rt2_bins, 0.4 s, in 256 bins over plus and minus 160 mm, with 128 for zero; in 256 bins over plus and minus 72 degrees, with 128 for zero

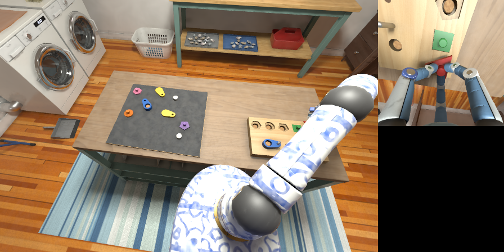R 515 -412 96, 0 1 -100, 95 -30 0, 15, tips 0 -15 147, 13 8 147, -13 7 146. Base. Camera 8 158 777, 52 6 -85, 12 -99 0

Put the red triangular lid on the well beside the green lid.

0 125 113 123 128 128 123 255 128 127 129 128 127 128 129 128 128 128 128 128
